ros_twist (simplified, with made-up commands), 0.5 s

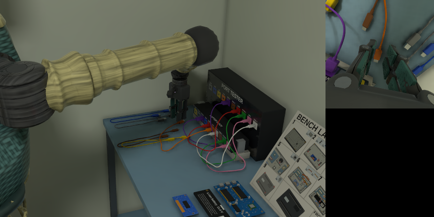R 898 -168 45, 0 0 -100, 32 95 0, 26. Base. Camera -470 -927 862, 76 47 -45, 53 -85 2

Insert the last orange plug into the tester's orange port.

twist: {linear: {x: 0.000, y: 0.000, z: -0.042}, angular: {x: 0.00, y: 0.00, z: 0.00}}
gripper: {position: 0.026}
cmd_vel: {linear: {x: 0.000, y: 0.000}, angular: {z: 0.000}}
